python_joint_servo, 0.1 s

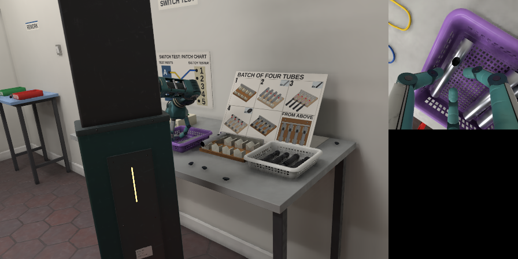R joints 68 11 65 54 -84 77, 321 -271 32, 22 10 -97, -88 -41 -24, 41, tips 0 -29 153, 25 15 152, -25 14 152. Torso joints 829. Base. Camera -962 108 458, 90 -33 -29, -37 -93 -8
arm.servo_j([1.189, 0.196, 1.139, 0.943, -1.471, 1.350])
arm.gripper.move(0.041)
arm.move_thumb(0.000, -0.029, 0.153)
arm.move_index(0.025, 0.015, 0.152)
arm.move_middle(-0.025, 0.014, 0.152)
torso.move(0.829)
base.move(0.000, 0.000, 0.000)

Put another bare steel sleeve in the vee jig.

arm.servo_j([1.211, 0.210, 1.086, 0.943, -1.467, 1.305])
arm.gripper.move(0.042)
arm.move_index(0.026, 0.015, 0.152)
arm.move_middle(-0.025, 0.015, 0.153)
